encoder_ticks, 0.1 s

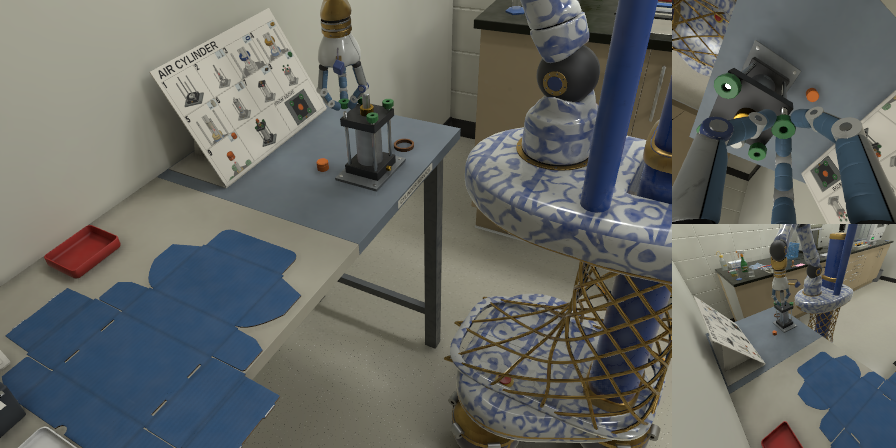R joints 8 22 39 100 -15 64 32, 466 173 1006, 0 0 -100, 100 7 0, 19, tips 0 -17 146, 15 8 146, -16 9 146. Torso joints 506. Base. Camera -215 1106 1580, 49 -62 -61, -82 -56 -10
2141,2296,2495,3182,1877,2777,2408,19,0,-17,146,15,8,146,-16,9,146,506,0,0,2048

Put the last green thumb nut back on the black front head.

2141,2296,2494,3181,1876,2779,2409,4,0,-10,143,6,5,142,-5,2,141,506,0,0,2048
